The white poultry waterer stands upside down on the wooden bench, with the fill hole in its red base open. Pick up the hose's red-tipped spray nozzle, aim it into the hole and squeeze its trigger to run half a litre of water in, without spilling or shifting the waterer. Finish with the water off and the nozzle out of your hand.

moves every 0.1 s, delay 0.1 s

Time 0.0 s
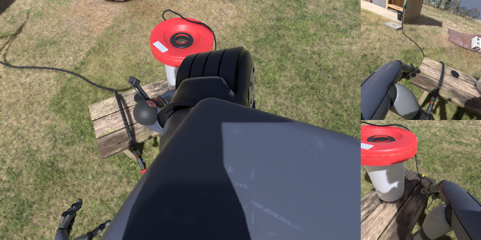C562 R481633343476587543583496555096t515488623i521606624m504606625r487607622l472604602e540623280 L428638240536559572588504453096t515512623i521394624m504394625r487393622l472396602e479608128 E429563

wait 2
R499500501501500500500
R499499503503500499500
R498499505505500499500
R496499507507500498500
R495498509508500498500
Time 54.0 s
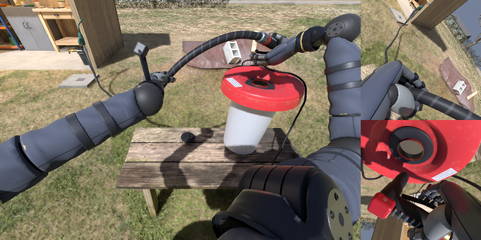C539 R577536406470489595464593499062t515509624i521585626m504585625r488586621l472588609e604575309 L488552376561513578578477442002t501468622i521453623m503449625r489431621l480402603e423550268 E455539

hold
Rm500495500r500495500l500495500
Rt500504500i500495500m500495500r500495500l500495500
Rt500504500i500495500m500495500r500495500l500495500
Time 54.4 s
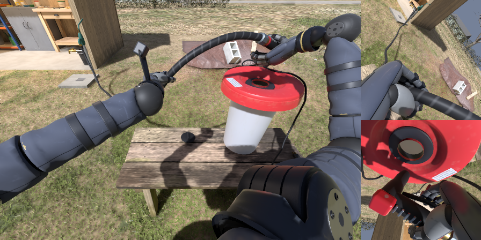C539 R577536406470489595464593499052t515514624i521581626m504580625r488581621l473582609e604575309 L488552376561513578578477442002t501468622i521453623m503449625r489431621l480402603e423550268 E455539

Rt500504500i500495500m500495500r500495500l500495500
Rt500504500i500495500m500495500r500495500l500495500
Rt500498500i500494500m500495500r500495500l500501500
Ri500494500m500495500r500495500l500501500
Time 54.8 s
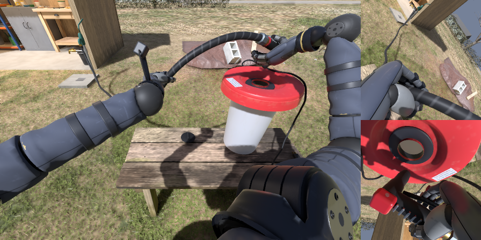C539 R577536406470489595464593499042t515517624i521575626m504574625r488575621l472577609e604575309 L488552376561513578578477442002t501468622i521453623m503449625r489431621l480402603e423550268 E455539

Ri500494500m500495500r500495500
Ri500500499m500495500r500495500
Rt500501500i500501500m500495500r500495500
Ri500502500m500495500r500501500
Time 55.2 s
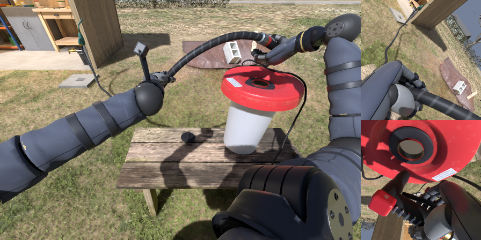C539 R577536406470489595464593499040t515513624i521569626m504568625r488569622l472578609e604575309 L488552376561513578578477442002t501468622i521453623m503449625r489431621l480402603e423550268 E455539

Rm500495500r500501500
Rm500495500
Rt500504500i500498500m500499500
Rt500509499i500496499m500499499r500499500
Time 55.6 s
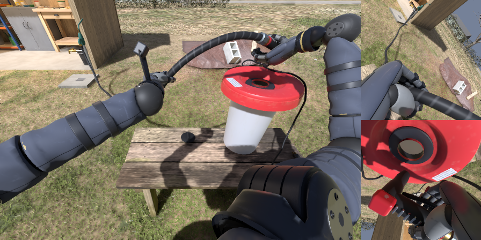C539 R577536406470489595464593499038t515514624i521571626m504562626r488570622l472578609e604575309 L488552376561513578578477442002t501468622i521453623m503449625r489431621l480402603e423550268 E455539

hold
Rt500508499i500496499m500497498
Rt500506500m500496499r500498499
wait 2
R501500497 L504496495
R502503496 L505499494
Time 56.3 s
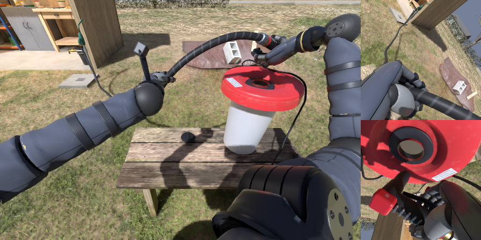C539 R577536406470489595464593499034t515517624i521569625m504562625r487569621l472578609e604575309 L488552376561513578578477442002t501468622i521453623m503449625r489431621l480402603e423550268 E455539

R504507494 L506503493
R504510493 L507507492
R505513493 L508510491
R506514493 L508510490
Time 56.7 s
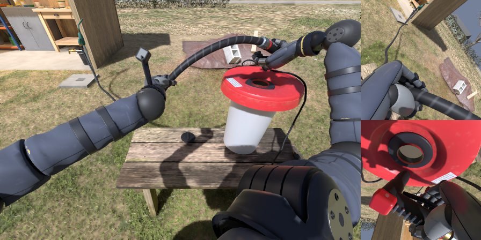C539 R578539404470489595464593500034t515517624i521569625m504562625r487569621l472578609e604578306 L489555375561513578578478442002t501468622i521453623m503449625r489431621l480402603e423553268 E455539

R506513493 L508510491
R505512494 L508508492
R504509495 L507505493
R502505496 L506502493
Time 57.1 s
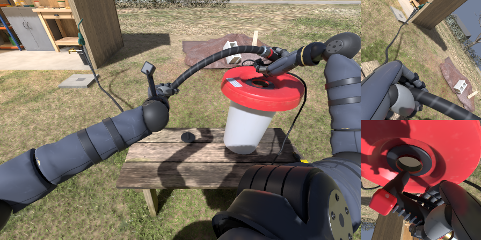C539 R580546402470489595464593500034t515517624i521569625m504562625r487569621l472578609e605582302 L491562373561513578578478442002t501468622i521453623m503449625r489431621l480402603e423557268 E455539

R501501496
hold
R500498498
hold
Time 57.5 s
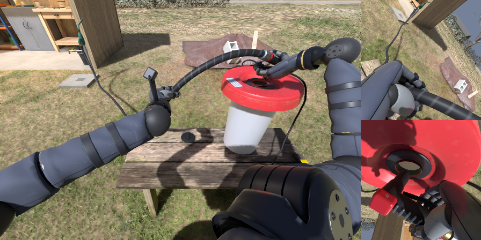C539 R581548402470489595464593500034t515517624i521569625m504562625r487569621l472578609e605584301 L492563372561513578578478442002t501468622i521453623m503449625r489431621l480402603e423558268 E455539

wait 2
Rt501513498i499494499m500495498l500499500
Rt502523496i499489498m500492497r500498500
Rt502528493i499486496m501491496r500497500l500498500
Rt501524494i500486496
Rt500520495i500484496m501491497r500497500l500498500
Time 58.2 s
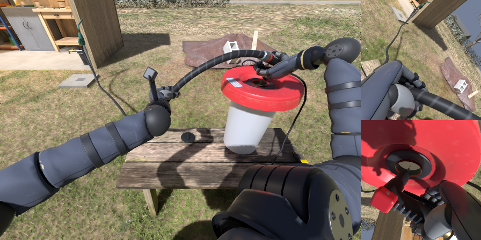C539 R581548402470489595464593499023t516525623i521567625m504559624r487567621l472577609e605584301 L492564372561513578578478442002t500468622i521453623m503449625r489431621l480402603e423558268 E455539

Rt499517496
Rr500497500l500498500
hold
Rt499518495m500496498r500497499l500498500
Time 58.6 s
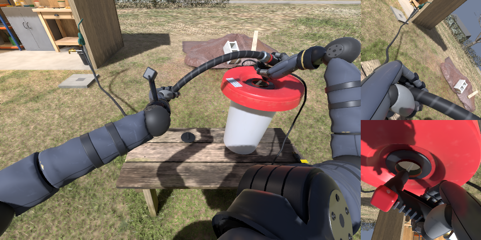C539 R581548402469489595464593499018t517527622i521564624m505556623r487564621l472575609e605583301 L492564372561513578578478442002t500468622i521453623m503449625r489431621l480402603e423558268 E455539

hold
hold
Rm500496499l500498500
hold
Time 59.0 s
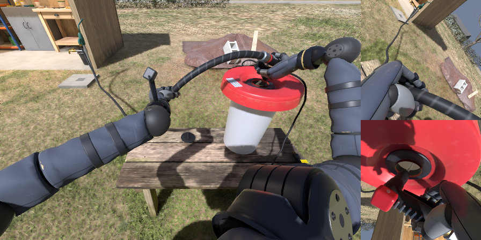C539 R581548402469489595464593499017t517528622i521564624m504556623r487561620l472573609e605583301 L492564372561513578578478442002t500468622i521453623m503449625r489431621l480402603e423559268 E455539

hold
hold
Rt498517495l500498500
hold
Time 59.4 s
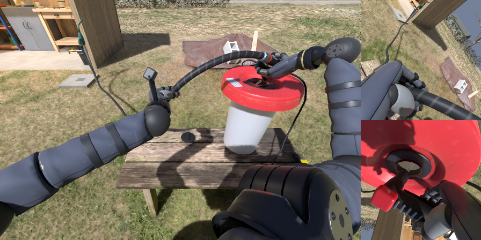C539 R581548402469489595464593499018t517528622i521564624m504556623r487561620l472572609e605583301 L492564372561513578578478442002t500468622i521453623m503449625r489431621l480402603e423559268 E455539

hold
hold
Rt497517496i499486496l500498500
hold
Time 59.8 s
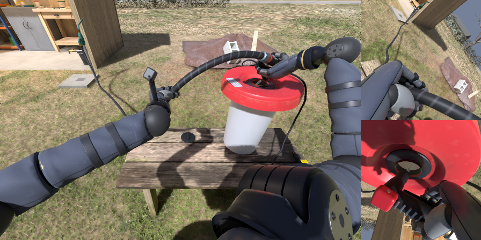C539 R581548402469489595464593499018t517528622i521564624m504556623r487561620l472570609e605583301 L492564372561513578578478442002t500468622i521453623m503449625r489431621l480402603e423559268 E455539

hold
hold
Rl500498500
hold
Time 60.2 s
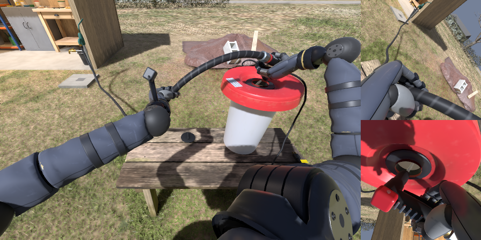C539 R581548402469489595464593499019t516527622i521564624m504556623r487561620l472568609e605583301 L492564372561513578578478442002t500468622i521453623m503449625r489431621l480402603e423559268 E455539

hold
hold
Rt498519495l500498500
hold
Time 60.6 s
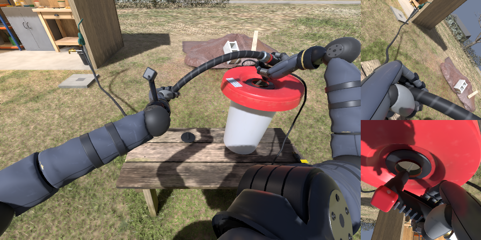C539 R581548402469489595464593499019t516527622i521564624m504556623r487561620l472567609e605583301 L492564372561513578578478442002t500468622i521453623m503449625r489431621l480402603e423559268 E455539

hold
hold
Rl501498500
hold
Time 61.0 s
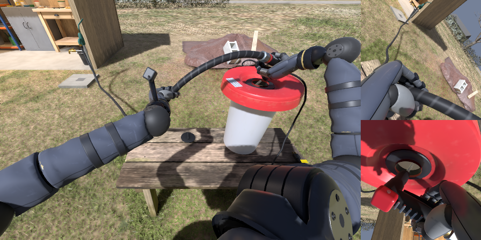C539 R581548402469489595464593499018t516527622i521564624m504556623r487561620l472565609e605583301 L492564372561513578578478442002t500468622i521453623m503449625r489431621l480402603e423559268 E455539

hold
hold
hold
hold
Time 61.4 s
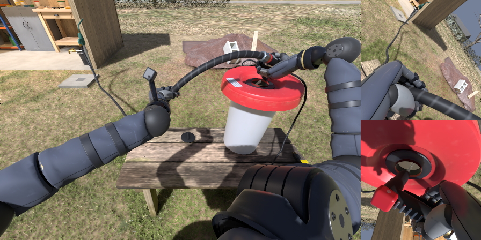C539 R581548402469489595464593499018t516527622i521564624m504556623r487561620l472565609e605583301 L492564372561513578578478442002t500468622i521453623m503449625r489431621l480402603e423559268 E455539

hold
Rt498512497i500491498m500498500
Rt499503500i500498500m500499500l500499500
Rt500499500i500501500m500501500r500501500l500501500
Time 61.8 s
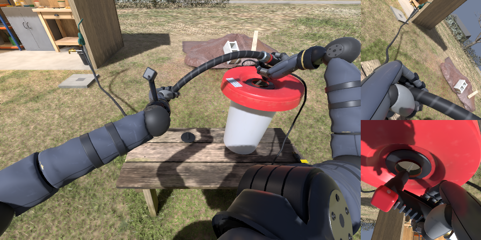C539 R581548402469489595464593499019t516527623i521564624m504556623r487561620l472565609e605583301 L492564372561513578578478442002t500468622i521453623m503449625r489431621l480402603e423559268 E455539

Rt500499500i500502500m500502500r500503500l500502500
Rt500501499i500502499m500503499r500504500l500503500
Rt499500500i500504500m500506500r500507500l501504500
Rt499490500i500515500m500520500r500513501l502514500
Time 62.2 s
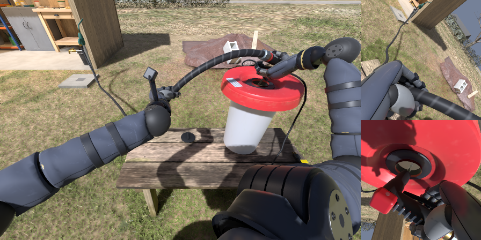C539 R581548402470489595465593499030t516519623i521568625m504560624r487565620l471570610e605584301 L492563372561513578578478442002t500468622i521453623m503449625r489431621l480402603e423558268 E455539

Rt500484501i500523500m500529500r501522501l500519499
Rt500483501i500515501m500521501r500518500l502518497
Rt500494501i500505501m500508501r500509500l501506499
Rt500503500r500501500l501498500
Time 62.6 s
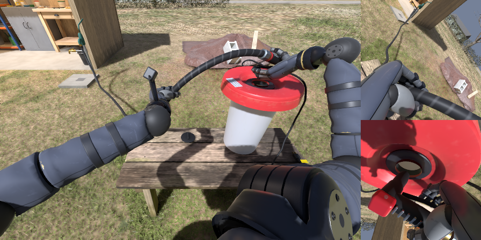C539 R581548402470489595464593500069t515504624i521588625m504586625r488586622l472591609e605584301 L492563372561513578578478442002t500468622i521453623m503449625r489431621l480402603e423558268 E455539

Rt500506500i500498500
Rr500499500
Rl499500500
hold
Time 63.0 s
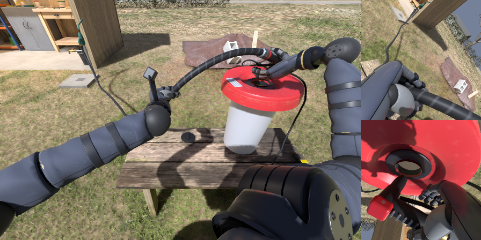C539 R581548402470489595464593499065t515507624i521586626m504586625r488587622l473589609e605584301 L492563372561513578578478442002t501468622i521453623m503449625r489431621l480402603e423558268 E455539

hold
hold
hold
hold
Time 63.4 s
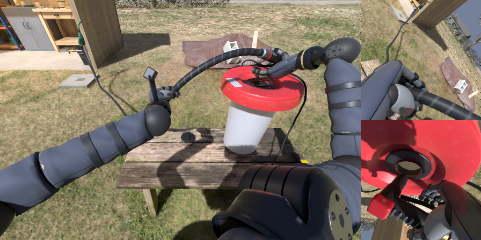C539 R581548402470489595464593499064t515507624i521586626m504586625r488587621l472589609e605584301 L492563372561513578578478442002t500468622i521453623m503449625r489431621l480402603e423558268 E455539

hold
hold
hold
R500494498e502495498 L503490496
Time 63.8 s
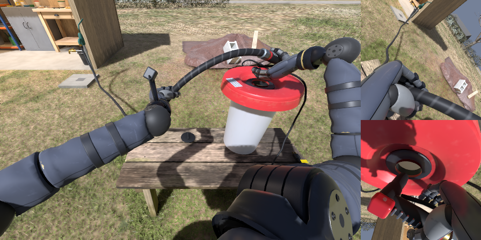C539 R581548402470489595464593499064t515507624i521586626m504586625r488587621l472589609e605584301 L492563372561513578578478442002t500468622i521453623m503449625r489431621l480402603e423558268 E455539

R500488498e502488498 L503484496e506492502
R500480497e500482500 L503476496e506485502
R500474497e500478501 L503471495e506479502
R500472498e500476503 L504467495e506476502
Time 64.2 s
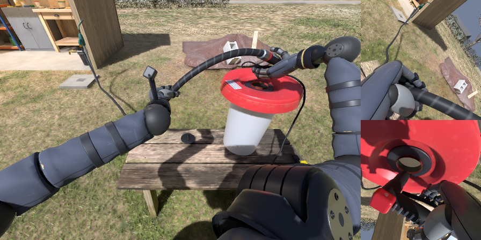C539 R581547402470489595464593499064t515507624i521586626m504586625r488587621l472589609e605583300 L492563372561513578578478442002t500468622i521453623m503449625r489431621l480402603e423559268 E455539

R501475498e500478502 L504470496e506478502
R501477497e500480500 L504473496e506479502
R500478497e500480499 L503475496e506480502
R500477498e500479500 L503473495e506478502
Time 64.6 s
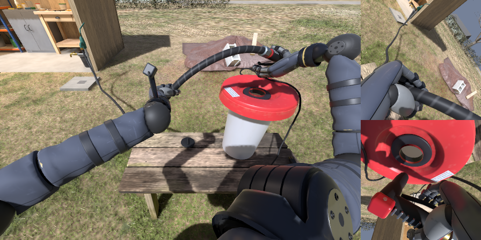C539 R581546402470489595464593499064t515507624i521586626m504586625r488587621l472589609e605582301 L492561372561513578578478442002t500468622i521453623m503449625r489431621l480402603e423558268 E455539

R500478498e500479500 L503473495e506479502
R500478497e500480500 L504473495e506479502
R500479497e500480499 L504475496e506480502
R501478497e500479499 L504474496e506479502
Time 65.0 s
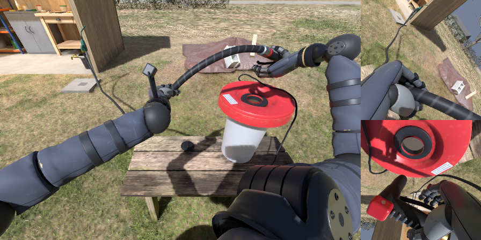C539 R581546402470489595464593499064t515507624i521586626m504586625r488587621l472589609e605582301 L492562372561513578578478442002t501468622i521453623m503449625r489431621l480402603e423558268 E455539

R501479498e500480498 L503476495e505479502
R500485497e500484497 L503481495e505483502
R500493497 L504488495
L504493495
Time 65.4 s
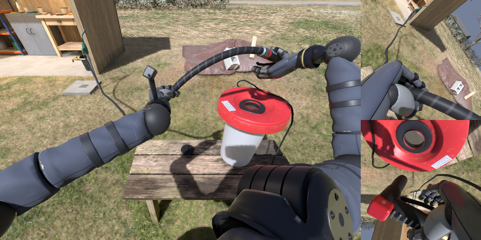C539 R581547402470489595464593499064t515507624i521586626m504586625r488587621l472589609e605583300 L492563372561513578578477442002t501468622i521453623m503449625r489431621l480402603e423559268 E455539

hold
hold
hold
hold
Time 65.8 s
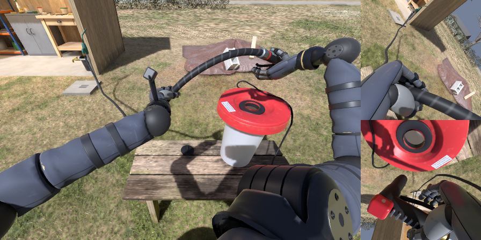C539 R581548402470489595464593499064t515507624i521586626m504586625r488587621l472589609e605583300 L492564372561513578578477442002t501468622i521453623m503449625r489431621l480402603e423559268 E455539

hold
hold
hold
hold
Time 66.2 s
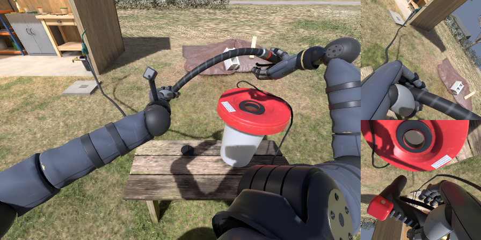C539 R581548402470489595464593499064t515507624i521586626m504586625r488587621l472589609e605583300 L492564372561513578578477442002t501468622i521453623m503449625r489431621l480402603e423559268 E455539

hold
R502497493t500496500i500504500m500504500r500504500l501501500 L503493495
R504497487t500494500i500506500m500506500r500506500l501502500 L503493494
R506497479l500503499 L502492493
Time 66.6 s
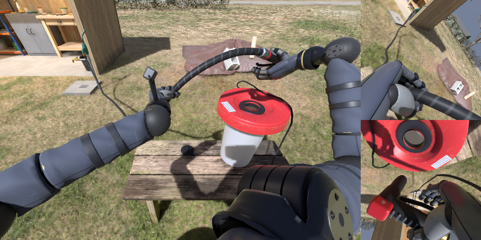C539 R581548401470489595464593499066t515506624i521587626m504587625r488588621l473589609e605583300 L492564372561513578578477442002t501468622i521453623m503449625r489431621l480402603e423559268 E455539

R508497473l499504499 L501491492
R509497468 L500491492
R509495466501499500500 L499491491
R506491464503498499500 L495491492494497491500
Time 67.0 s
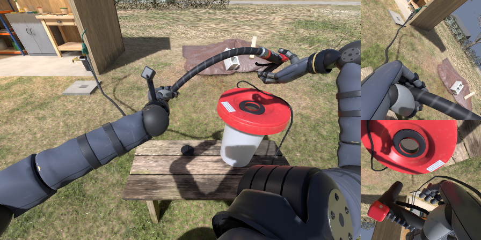C539 R584548391470489595464593499076t515501624i521592626m504592625r488593621l473592608e605587294 L491563371561513578578477442002t501468622i521453623m503449625r489431621l480402603e422559267 E455539

R502485463505496499500 L491491492
R496477463507494498500 L486491492494498492500
R492471463509492498500 L482491492493499493500e485492493
R488467463511491497500 L478490493493499493500e485490493
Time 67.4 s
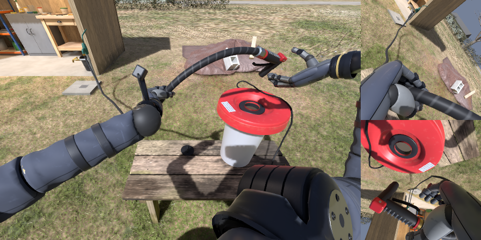C539 R585542377464484592466594504076t515501624i521592626m504592625r488593621l472593608e605591290 L486562370562514577578477441002t501468622i521453623m503449625r489431621l480402603e417559265 E455539

R486464462512490497500 L477491493493499494500e483491491
R485463463512489497500e500495509 L476491492494500494500e482492490
R484465465512489497500e500492509 L475492492493500494500
R482469468512489497500 L472492490493501495500
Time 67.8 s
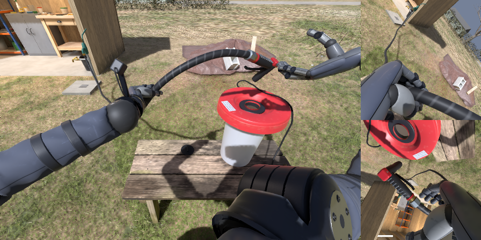C539 R578527361451471582469594514076t515501624i521592626m504592625r488593621l472593608e605589292 L475561369565518573575479438002t501468622i521453623m503449625r489431621l480402603e408556261 E455539

R481476471512488497500 L468496488493504496500e476496482
R478483477511487497500 L463499485492507498500e473497478
R474490483510486497500 L459501483491509500500
R472495487510486497500 L458502481491510501500
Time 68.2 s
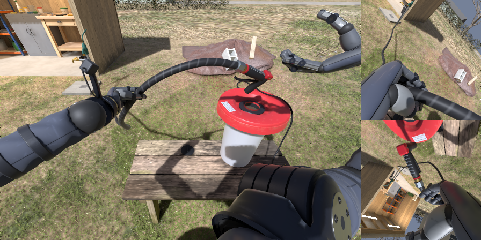C539 R569517350436462567470592524076t515501624i521592626m504592625r488593621l472593608e604588296 L461562365572525565569481430002t501468622i521453623m503449625r489431621l480402603e398555252 E455539

R472497490509486497500 L459503480492511501500
R470498493508486497500 L463503481492510500500r499505499
R467498497508487496500 L466503483492509500500
R461498502508487495500 L472505485492509500500
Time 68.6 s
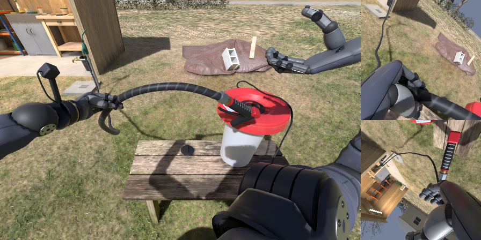C539 R556515345423458547469590530076t515501624i521592626m504592625r488593621l472593608e602589300 L444567358580536548556485418002t501468622i521453623m503449625r489431621l480402603e388548241 E455539

R455498506507487495500 L477507486493509500500
R452498509507487494500 L480509486493509500500
R451498510507487493500 L482509486493508500500
R450498509507488493500e500477517 L485508487493507500500
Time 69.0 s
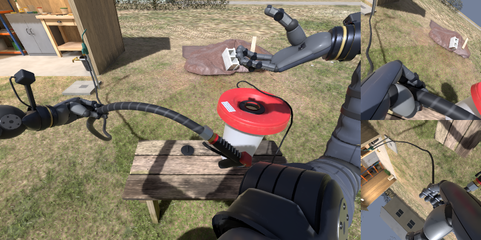C539 R537515348412460527470589533076t515501624i521592626m504592625r488593621l472593608e601586306 L434573352584544530540486409002t501468622i521453623m503449625r489430621l480402604e385558237 E455539

R450497507507489492500e500472519 L487507488493506499500
R451498504508490490500e497469522 L489505490493504499500
R451498500509492489500e494466524 L492503492493502499500
R452497496510494488500 L495500493494501498500
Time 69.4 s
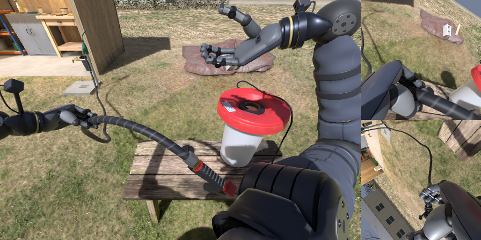C539 R514515351405470507475589538076t515501624i521592626m504592625r488593621l472593608e600575315 L428579347585550516526486405002t501468622i521453623m503449625r489430621l480402604e385564236 E455539

R453497493510494486500 L497500494494499498500
R453497492510495486500 L498498495494498498500
R453498492510495486500 L498498495494498498500
R455499491511495486500 L499498496494498497500
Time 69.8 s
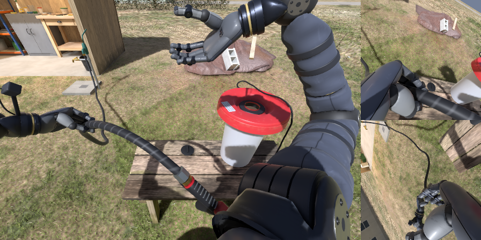C539 R493515349401489495488586549076t515501624i521592626m504592625r488593621l472593608e595558326 L426581346585552511521486403002t501468622i521453623m503449625r489430621l479402604e386565237 E455539

R457501490510495485500 L499497496495498497500
R463504489509496485500 L500497496495498498500
R468508488509496485500
R473511487509497484500
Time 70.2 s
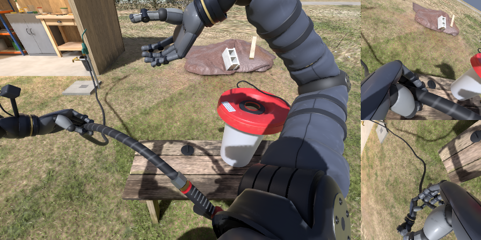C539 R474517346402513487503579561076t515501624i521592626m504592625r488593621l472593608e584540335 L425583344584553507517486402002t501468622i521453623m503449625r489430621l479403604e386566237 E455539

R476513487509497484500e471474511 L501494498
R478514486508497484500
R478515486507497484500t500502500i500499500m500498500r500498500l500499500
R480514486507497484500t500505500i500498500m500499500
